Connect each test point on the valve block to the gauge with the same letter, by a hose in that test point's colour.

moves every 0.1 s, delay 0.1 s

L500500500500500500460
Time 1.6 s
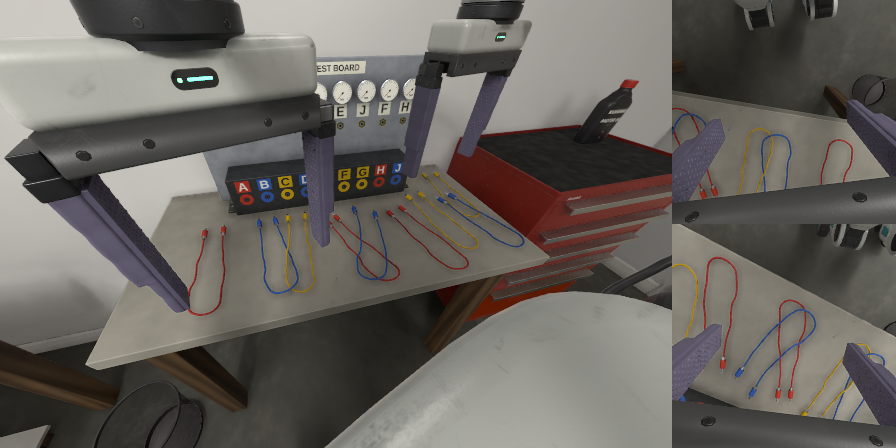C542 R541541341500600500416500446128e603495303 L480543288500600500416500446128e418491249 E468542

L496500499501500500460
L489501498502500501460
L477503495504501503460
L464504492507501504460
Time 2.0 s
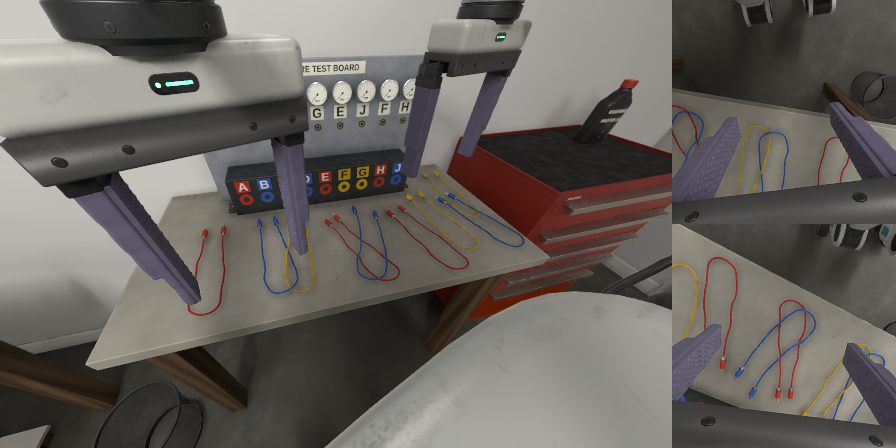C542 R541541341500600500416500446128e603495303 L477543287499600502416500446083e416491248 E468542

L454505489509501505460
L448505488510501506471e462505464
L446505488510502506500e463507460
L447505487510502507500
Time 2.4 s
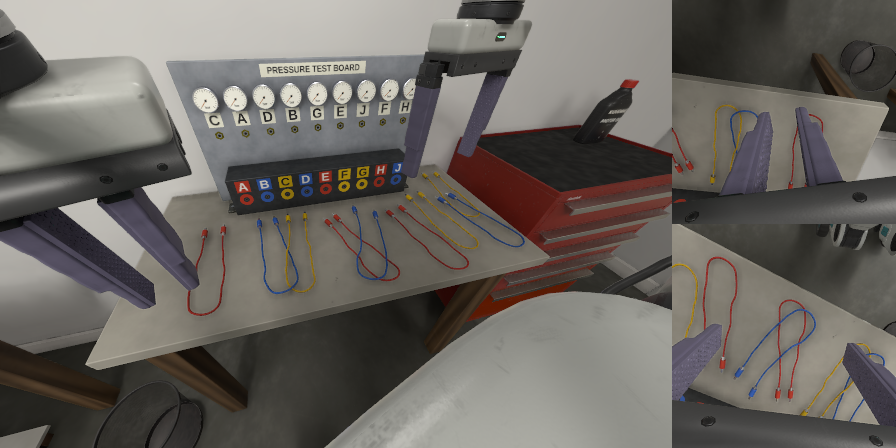C542 R541541341500600500416500446128e603495303 L456546283491598517414501448026e401492235 E468542

L447506487510501507500
L446505488510501506500
L446505488510501506500
L446505487510501507500e477525446
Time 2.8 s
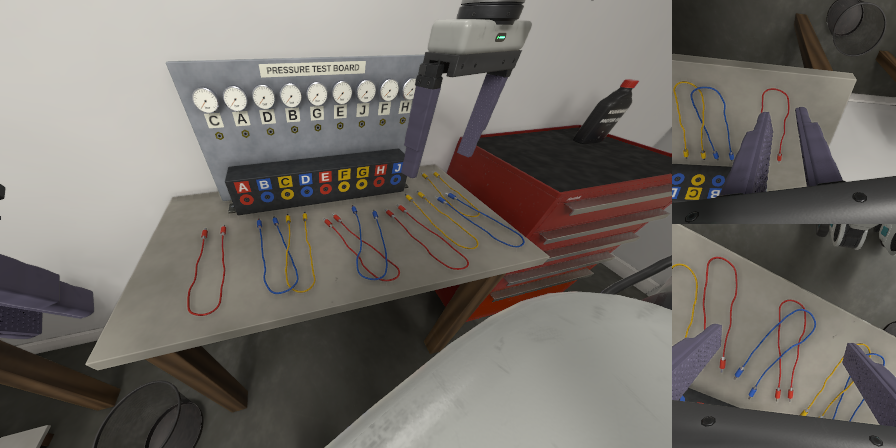C542 R541541341500600500416499446128e603495303 L433548277483593533413502451026e386500216 E468542

L447504487509501507500e483527444
L447504488509500506500e488531444
L446505488508499505500e494533445
L446505487507499505500
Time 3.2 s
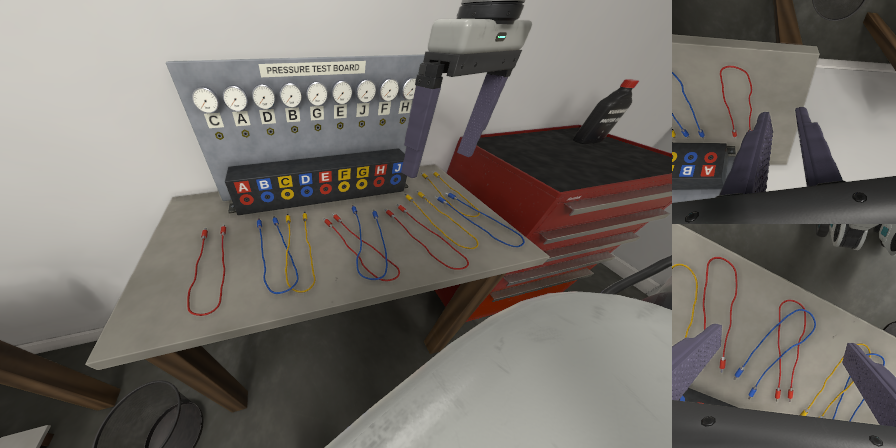C542 R541541341500600500416500446128e603495303 L409550271475585546412501452026e378513191 E468542

L447505488506498504500
L447504488505497504500
L448504488504497503500
L451504489504497503500
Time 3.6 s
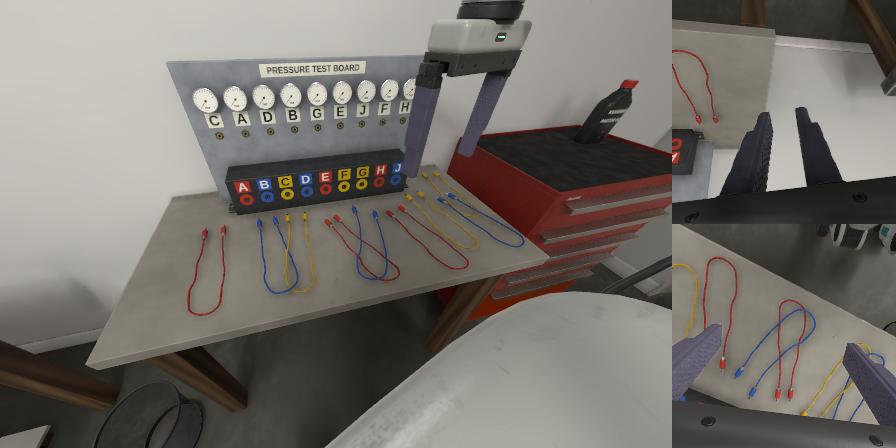C542 R541541341500600500416500446128e603495304 L386552266469580552414500449026e379527169 E468542

L461504491503497502500
L475502494502497501500
L487501497
hold
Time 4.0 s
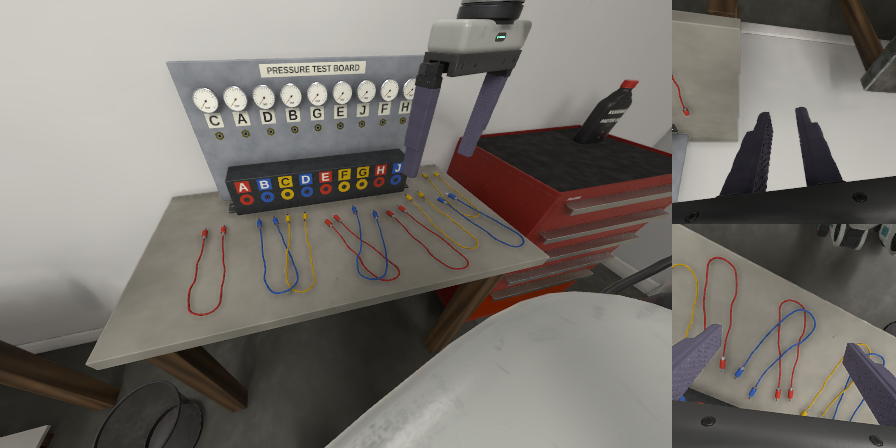C542 R541541341500600500416500446128e603495304 L371553262466577554416501446026e384533158 E468542

hold
hold
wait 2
R501500500
R503500501501501500500
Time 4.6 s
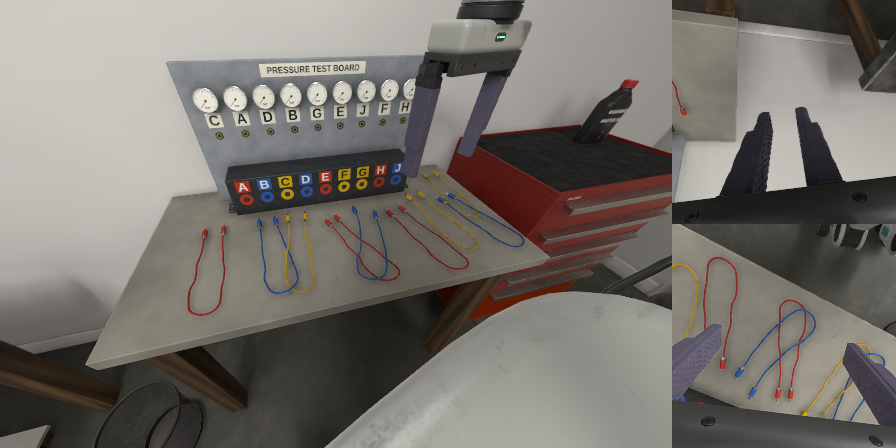C542 R541541341500600500416500446128e603495303 L371554262466577554416500446026e384533158 E468542

R505501503502502501500
R507501504502503501500e506502495
R509502505502503501500e507501492
R511503506503504501500e509504491
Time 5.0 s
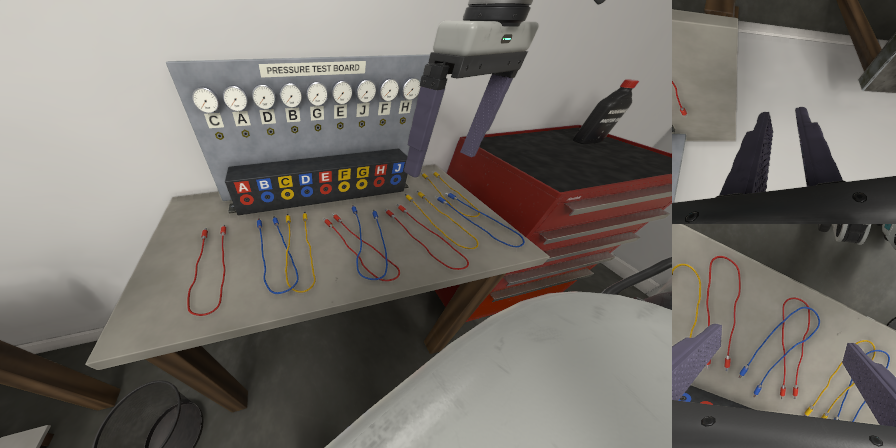C542 R544541342499600502414500449128e605496302 L371554262466577554416500446026e384533158 E468542

R513504507504505501500e511507491
R514504507505505502500e512508491
R515505508505506502500e513510490
R515507508505506502500e513512490
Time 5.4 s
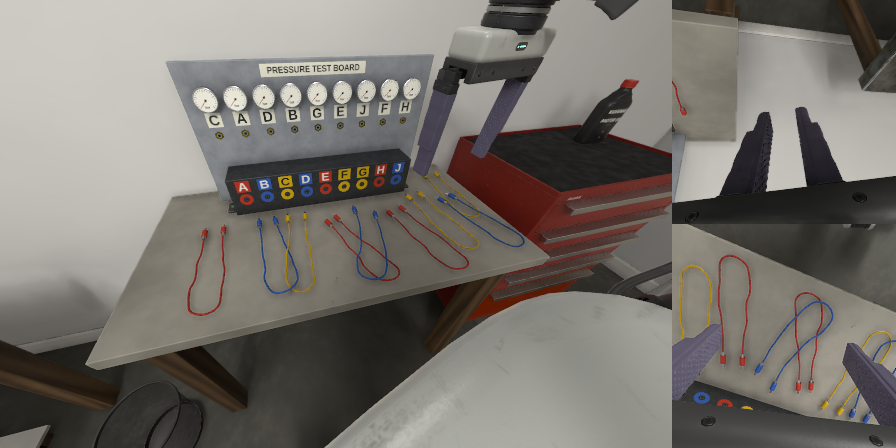C542 R549543345497600508411501455128e610499299 L371554262466577554416501446026e384533158 E468542

R514508509505505503500e513514491
R513509509505505503500e514516491
R512510509505505504500e513518492
R509512509505504504500e512519493
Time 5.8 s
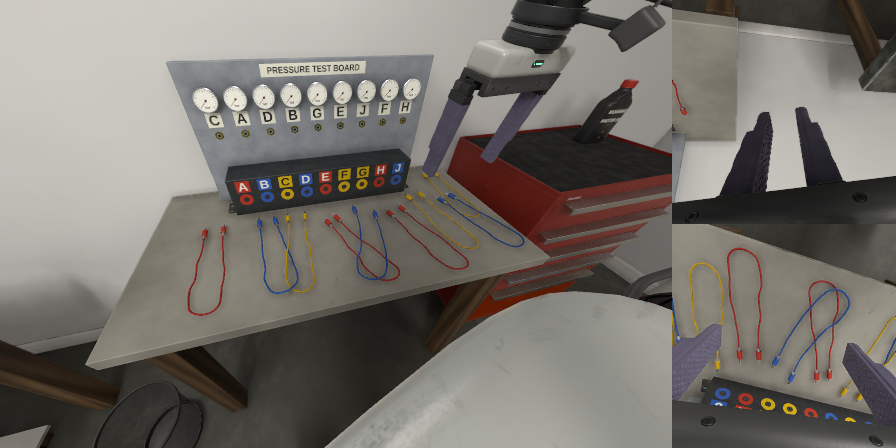C542 R555546349493599516407500462128e616505295 L371554262466577554416501446026e384533158 E468542

R505512509505503504500e510519495
R502512509506502504500e509522497
R499512509506502504500e507523500
R494512509506501504500e505520501
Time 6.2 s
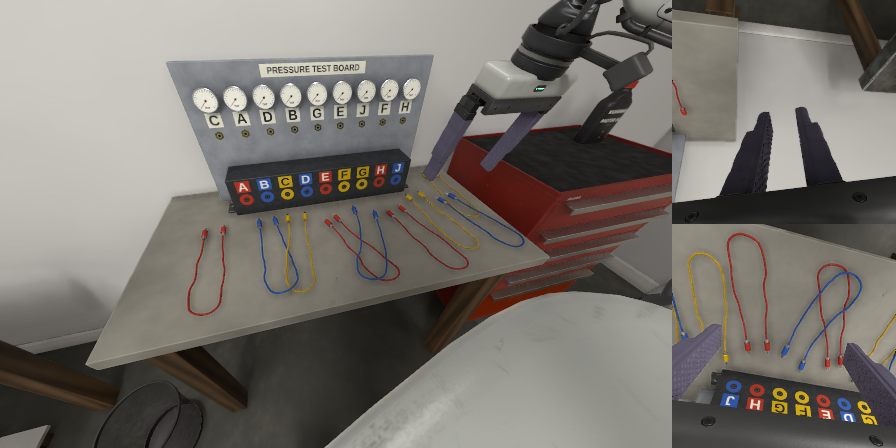C542 R558552353487596524406496467128e621514292 L371554262466577554416501446026e384533158 E468542

R490511509506499504500e503521504
R487509508506498504500e501520506
R484508508506497503500e499519509
R481506508506497503500e498517510
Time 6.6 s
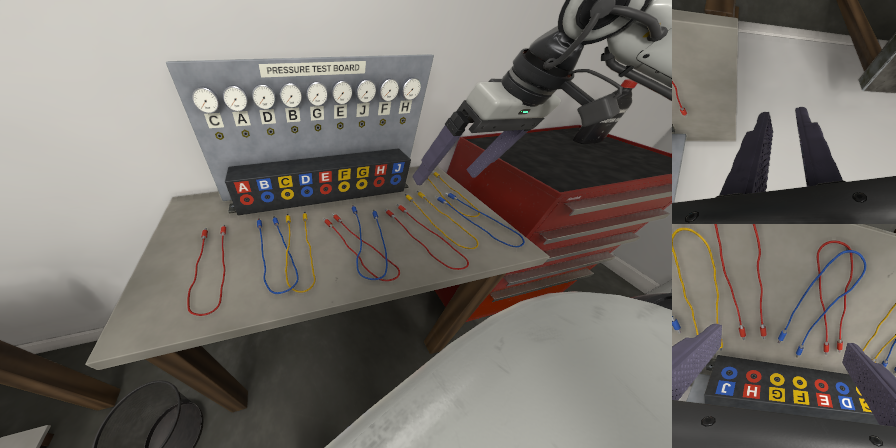C542 R554556357481593533406493466128e622524294 L371554262466577554416501446026e384533158 E468542

R479503508507497503500e498516510
R478501507507496503500e496511510
R478499505507495502500e496508510
R478498504507495502500e496507510
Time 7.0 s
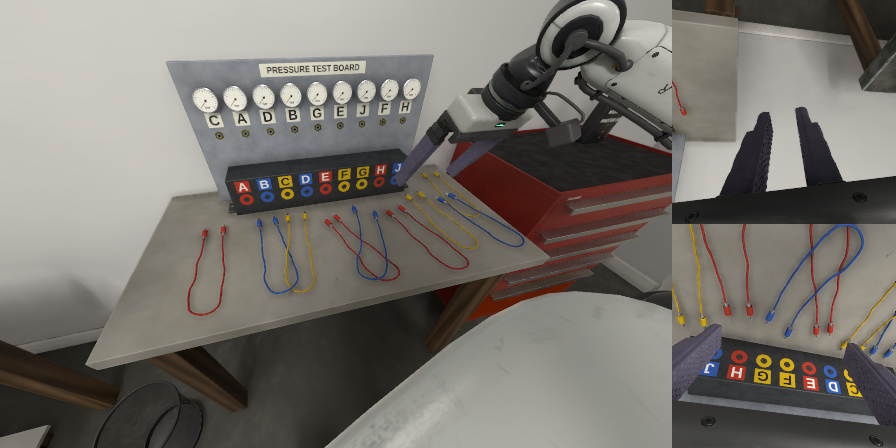C542 R545558360475588541409492460128e621530298 L371554262466577554416500446026e384533158 E468542

R478496504507495502500e495506510
R480495504507495501500e495504510
R482496502506496501500e495502509
R483495501506496501500e496501508
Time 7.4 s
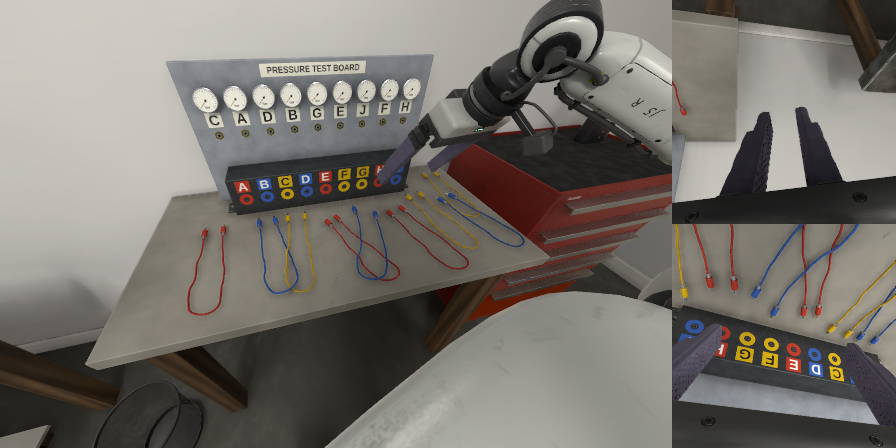C542 R536557362470583547412495453128e618533303 L371554262466577554416500446026e384533158 E468542

R485495501506496501500
R487495501505497500500
R490496501503498500500
R492496500503498500500
